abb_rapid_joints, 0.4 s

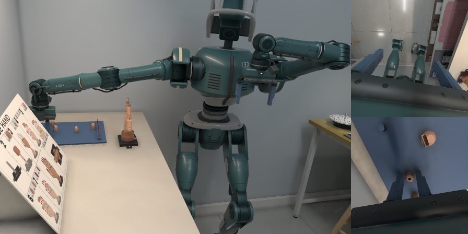R joints 83 57 111 46 83 76 65, 157 -789 25, 0 -1 -100, -20 98 -1, 28. L joints 116 25 -88 109 -63 95 -94, 350 45 280, 0 0 -100, 0 -100 0, 110. Torso joints 350. Base. Camera 1390 -327 586, -94 8 -34, 6 100 7
T_ROB_R: MoveAbsJ [82.9,56.5,110.6,46.5,82.7,76.4,65.3], vmax, fine, tool0;
T_ROB_R: g_MoveTo 27.6;
T_ROB_L: MoveAbsJ [116.5,24.8,-87.7,108.8,-62.9,94.6,-94.3], vmax, fine, tool0;
T_ROB_L: g_MoveTo 110.0;
Set_torso [350.2];
Set_base [0.0,0.0,0.0];

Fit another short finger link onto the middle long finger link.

T_ROB_R: MoveAbsJ [82.8,56.6,110.6,46.4,82.6,76.4,65.4], vmax, fine, tool0;
T_ROB_R: g_MoveTo 7.6;
Set_base [0.0,-0.1,0.0];
